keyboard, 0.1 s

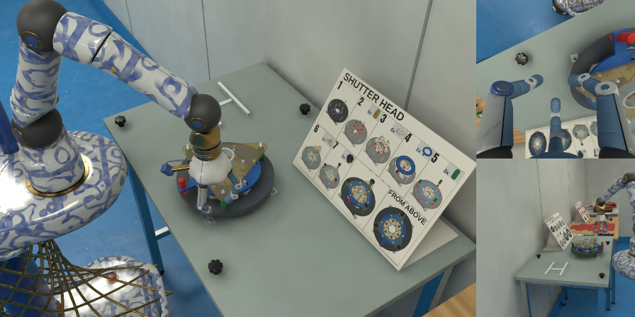R -90 856 766, 2 100 -1, 37 0 93, 45, tips 0 -31 146, 26 15 146, -26 15 146. Base. Camera 994, -3 69 73, 100 4 0

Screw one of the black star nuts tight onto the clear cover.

> a2 f6 s22 q6 x4 thumb 0 1 0
